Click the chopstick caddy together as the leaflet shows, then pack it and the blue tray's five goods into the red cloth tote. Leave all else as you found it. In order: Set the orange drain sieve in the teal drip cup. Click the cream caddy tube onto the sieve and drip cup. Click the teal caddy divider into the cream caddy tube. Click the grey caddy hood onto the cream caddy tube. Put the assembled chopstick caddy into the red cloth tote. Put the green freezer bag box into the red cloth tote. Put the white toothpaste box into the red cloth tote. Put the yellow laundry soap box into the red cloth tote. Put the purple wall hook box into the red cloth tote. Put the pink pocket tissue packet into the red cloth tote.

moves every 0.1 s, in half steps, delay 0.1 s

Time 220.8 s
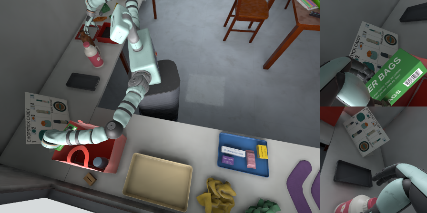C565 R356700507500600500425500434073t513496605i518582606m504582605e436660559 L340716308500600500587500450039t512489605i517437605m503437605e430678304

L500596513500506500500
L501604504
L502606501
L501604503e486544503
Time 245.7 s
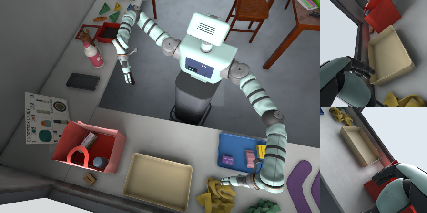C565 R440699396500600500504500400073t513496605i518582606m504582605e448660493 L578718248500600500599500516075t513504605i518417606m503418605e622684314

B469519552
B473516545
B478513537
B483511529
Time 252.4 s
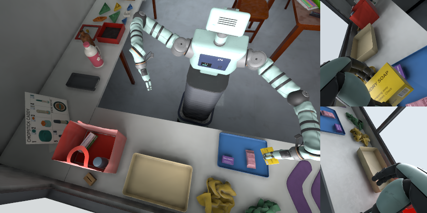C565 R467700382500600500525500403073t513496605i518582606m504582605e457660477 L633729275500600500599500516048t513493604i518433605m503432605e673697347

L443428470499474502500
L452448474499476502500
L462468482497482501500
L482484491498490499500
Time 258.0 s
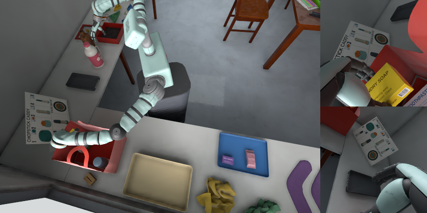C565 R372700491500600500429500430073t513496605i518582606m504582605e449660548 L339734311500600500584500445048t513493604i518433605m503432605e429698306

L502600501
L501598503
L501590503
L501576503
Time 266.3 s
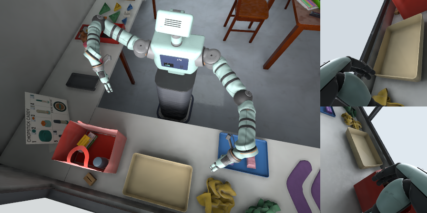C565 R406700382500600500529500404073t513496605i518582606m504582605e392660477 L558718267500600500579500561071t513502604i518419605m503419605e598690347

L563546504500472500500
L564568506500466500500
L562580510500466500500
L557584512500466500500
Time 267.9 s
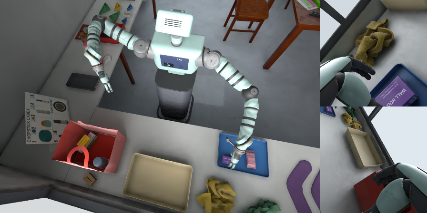C565 R406700382500600500529500404073t513496605i518582606m504582605e391660476 L596777276500600500526500597071t513502604i518419605m503419605e621711366

hold
hold
L500496500
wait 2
L499496502
hold
L499500502t500497500i500504500m500502500
L501514504498498499500t500495500i500506500m500505500
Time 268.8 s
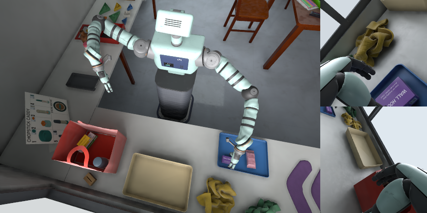C565 R406700382500600500529500404073t513496605i518582606m504582605e391660476 L595777275500600500526500597071t513502604i518419605m503419605e620711365

L502530507t500495500
L502540505t500495500i500506500m500505500
L502544505500498500500t500495500i500506500m500505500
L501540503t499495500i500506500m500505500
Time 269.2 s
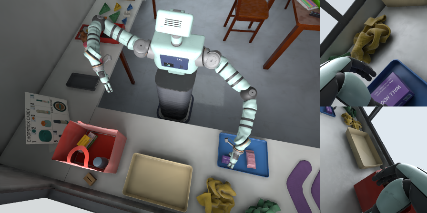C565 R406700382500600500529500404073t513496605i518582606m504582605e391660476 L596783276500600500525500597060t513497604i518425605m503424605e619715365

L499532502t499495500i500506500m500505500
L501514503t500496500i500505500m500505500
L501502503t500496500i500505500m500505500
Lt500496500i500505500m500505500
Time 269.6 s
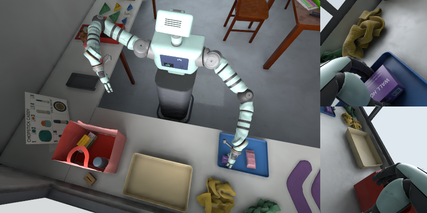C565 R406700382500600500529500404073t513496605i518582606m504582605e391660476 L596790276500600500524500597049t513492605i518432605m503430606e617719365

L499496502t500501500i500499500m500505500
Lt500501500i500499500m500506500
Lt500496500i500502500m500501500
Lt501490499i500506499m500501499
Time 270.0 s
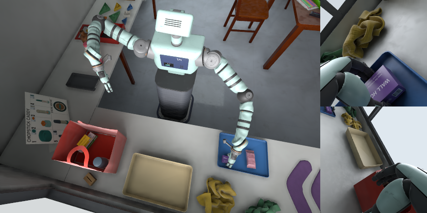C565 R406700382500600500529500404073t513496605i518582606m504582605e391660476 L596791276500600500524500597047t513493605i518433605m503434606e616719365

Lt501485499i500508499m500501499
Lt501487499m500503499
Lt500488499i500508499m500505499
L499492502
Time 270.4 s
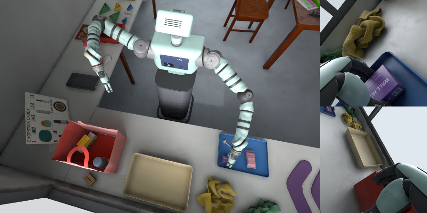C565 R406700382500600500529500404073t513496605i518582606m504582605e391660476 L596791276500600500524500597044t513490604i518434605m503434605e617719365

L499472502
L501450503
L499438502
L498428499500502500500
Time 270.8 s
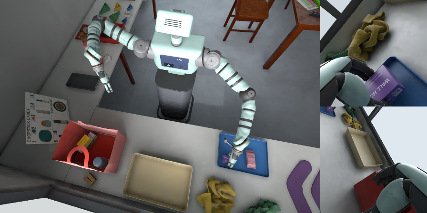C565 R406700382500600500529500404073t513496605i518582606m504582605e391660476 L596784276500600500524500597043t513490604i518435605m503434605e619716366

L493418491500506500500
L487408483500512500500
L485404482500514500500
L485402484500516500500
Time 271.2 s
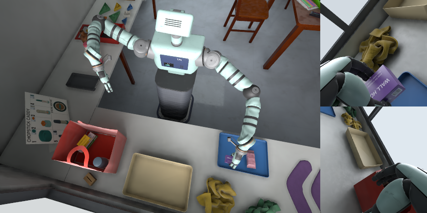C565 R406700382500600500529500404073t513496605i518582606m504582605e391660476 L594765273500600499530500595043t512490604i518435605m503434605e621708365

L483402487500518500500
L483402489500520500500
L480402491502524501500
L479402492502524501500
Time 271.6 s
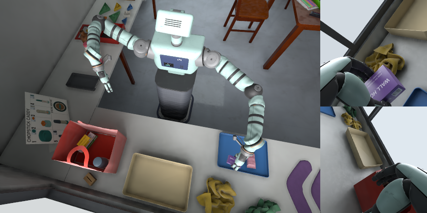C565 R406700382500600500529500404073t513496605i518582606m504582605e391660476 L590744270500600500544500590043t512490604i518435605m503434605e620700362

L476402495500526500500
L473406499500530500500
L471420502500532500500
L472438507500532500500
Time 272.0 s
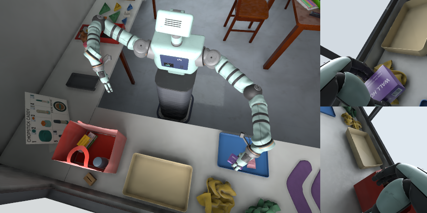C565 R406700382500600500529500404073t513496605i518582606m504582605e391660476 L584723269500600500563500578043t512490604i518435605m503434605e614693357

L479462510500526500500
L486486510500518500500e488490491
L493496506
L499496504
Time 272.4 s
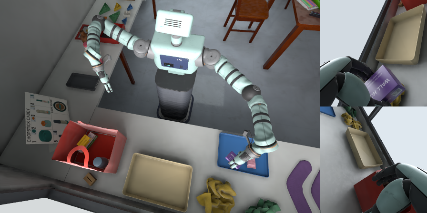C565 R406700382500600500529500404073t513496605i518582606m504582605e391660476 L580717270500600500575500566043t512490604i518435605m503434605e610690354

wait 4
L501498503
hold
L501498504
hold
hold
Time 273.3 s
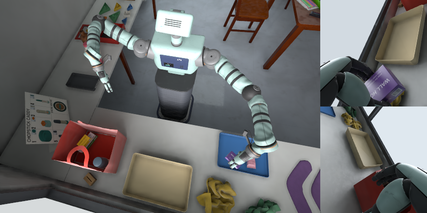C565 R406700382500600500529500404073t513496605i518582606m504582605e392660476 L580717270500600500575500566043t512490604i518435605m503434605e610690354

hold
B500500498
B502499492
B504499484
B506498476
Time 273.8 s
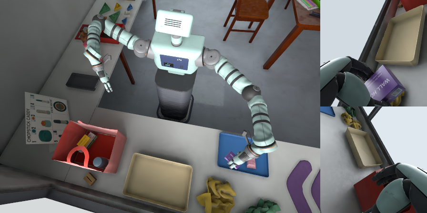C565 R405699383500600500528500404073t513496605i518582606m504582605e392660478 L578717270500600500576500565043t512490604i518435605m503434605e609690353

B508497468
B509497460
B511497453
B512496446
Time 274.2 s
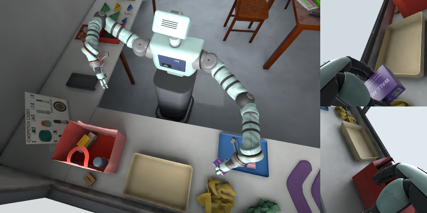C565 R397700391500600500519500402073t513496605i518582606m504582605e393660486 L558718261500600500582500558043t512490604i518435605m503434605e597690341

B514495441
B515494435
B516494430
B517493427
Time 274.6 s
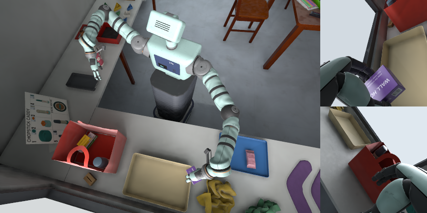C565 R385699408500600500501500400073t513496605i518582606m504582605e398660503 L520718251500600500591500542043t512490604i518435605m503434605e572690323

B518493424
B518493422
B518493421
B518493420
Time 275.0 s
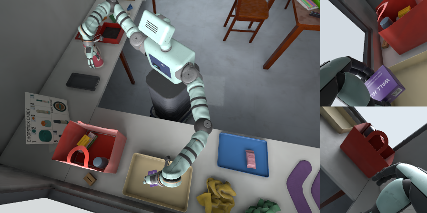C565 R374700434500600500477500403073t513496605i518582606m504582605e409660523 L468718249500600500598500519043t512490604i518435605m503434605e536690307

B518493420
B518493422
B517493425
B516494428
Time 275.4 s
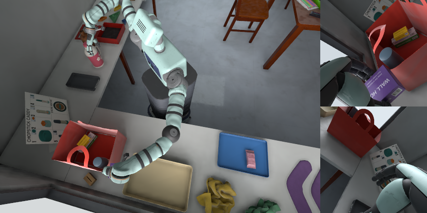C565 R369700462500600500454500411073t513496605i518582606m504582605e425660540 L415718261500600500600500494043t512490604i518435605m503434605e495690299

B516494432
B515494436
B513495442
B512496448
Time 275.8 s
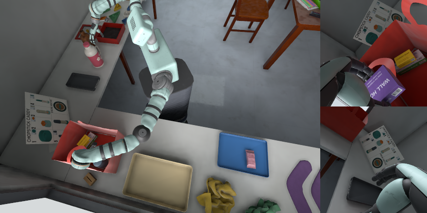C565 R371700488500600500436500423073t513496605i518582606m504582605e442660551 L372717281500600500596500473043t512490604i518435605m503434605e459690301

B511497455
B509497462
B507497470
B505498477
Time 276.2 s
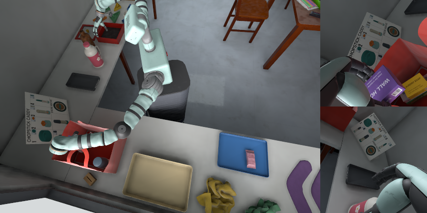C565 R375700504500600500426500433073t513496605i518582606m504582605e455660557 L347718299500600500591500460043t512490604i518435605m503434605e435690307

B503499486
B501500494
hold
hold
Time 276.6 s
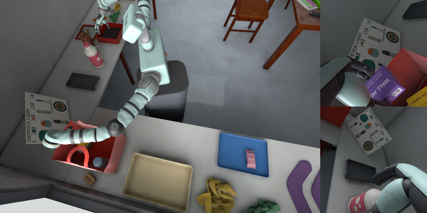C565 R377700510500600500422500437073t513496605i518582606m504582605e459660558 L339717306500600500589500455043t512490604i518435605m503434605e428690309

hold
hold
hold
hold
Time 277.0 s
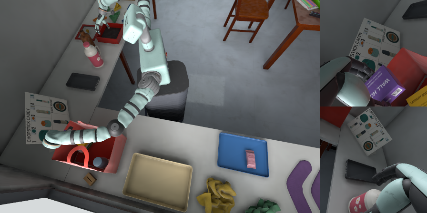C565 R377699509500600500422500437073t513496605i518582606m504582605e459660558 L339718306500600500589500455043t512490604i518435605m503434605e428690309

Lt502488499i499508499m501504499
hold
hold
L497498514500508500500
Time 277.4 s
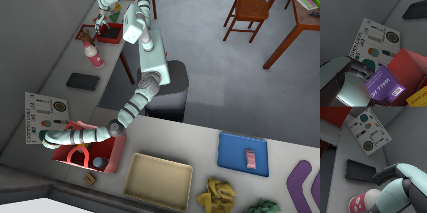C565 R377700509500600500422500437073t513496605i518582606m504582605e459660558 L339717306500600500589500455043t513490605i517435605m504434605e428690309

L492506527500516500500
L499540525500514500500
L511576517500510500500
L511596506
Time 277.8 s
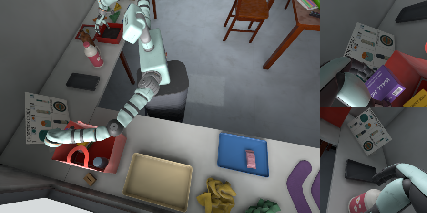C565 R377700509500600500422500437073t513496605i518582606m504582605e459660558 L338724311500600500585500447043t514490605i517435605m504434605e426692310

L506602502502502501500
L501606503t500488498
L499604502
L499596502
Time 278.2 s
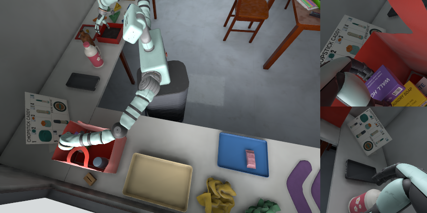C565 R377699509500600500422500437073t513496605i518582606m504582605e459660558 L339748311500600501584500446043t514490604i517435605m504434605e428704310

L499582502
L502560501
L504538501
L502516501
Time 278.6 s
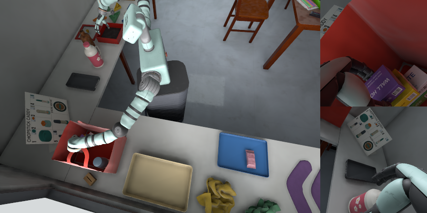C565 R377700509500600500422500437073t513496605i518582606m504582605e459660558 L338765311500600501584500446043t513490604i517435605m504434605e427713314

L502502501
hold
hold
Lt499488499
hold
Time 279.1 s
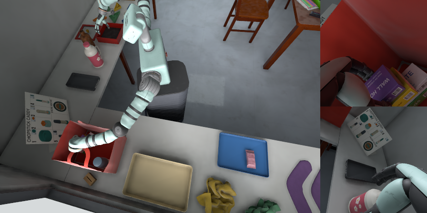C565 R377700509500600500422500437073t513496605i518582606m504582605e459660558 L338767311500600500584500446043t513490604i517435605m504434605e426715315

L502494501
hold
hold
hold
